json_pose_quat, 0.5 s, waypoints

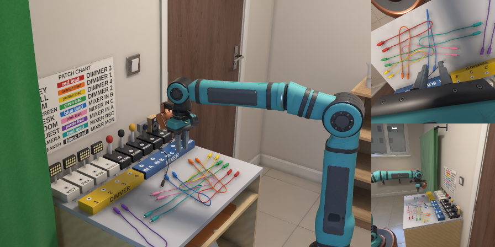R 523 337 188, -4 -1 -100, -24 97 0, 26. Camera -710 1126 949, 76 -50 -41, -54 -84 2
{"arm": {"position": [0.523, 0.337, 0.188], "rotation": [0.019, 0.123, -0.992, 0.001], "gripper": 0.026}}

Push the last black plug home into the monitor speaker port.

{"arm": {"position": [0.558, 0.362, 0.131], "rotation": [0.151, -0.169, -0.974, -0.025]}}
